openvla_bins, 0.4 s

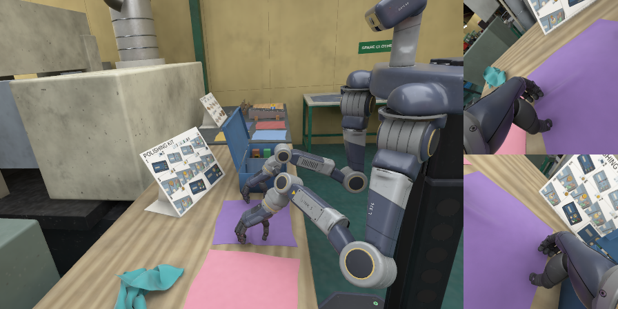R 102 195 1132, 6 93 35, -99 2 13, 52, tips 15 12 124, 21 79 125, 4 80 125, -13 80 122, -28 81 109. L 75 281 910, 6 93 36, 99 -1 -13, 54, tips 14 -11 124, 21 -79 125, 4 -80 125, -12 -80 122, -28 -81 109. Base. Camera 603, -8 -93 -35

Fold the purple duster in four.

128 128 128 128 128 128 103 128 131 128 128 123 128 128 123 128 128 123 128 128 123 128 128 128 128 128 128 128 107 128 125 128 128 133 128 128 133 128 128 133 128 128 134 128 128 128 128
